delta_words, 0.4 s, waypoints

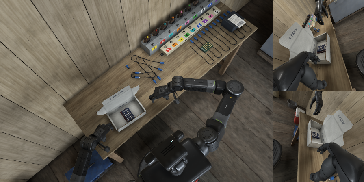R 36 1361 504, 1 100 0, -100 1 -7, 76, tips 15 1 125, 24 92 125, 7 92 125, -10 40 66, -22 39 59. L -298 1361 281, 0 100 1, -44 1 -90, 65, tips 14 -6 124, 24 -87 126, 6 -87 125, -10 -40 66, -21 -39 59. Base. Camera 1484, -8 92 39, 100 9 0

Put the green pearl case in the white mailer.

R right 2 down 1 away 2 tipaway 0 open 1t500500500i500500500m500501500r500500500l500500499 L right 2 up 1 away 2 tipaway 0 open 1t500500500i500501500m500501500r500500500l501500500 B502413496
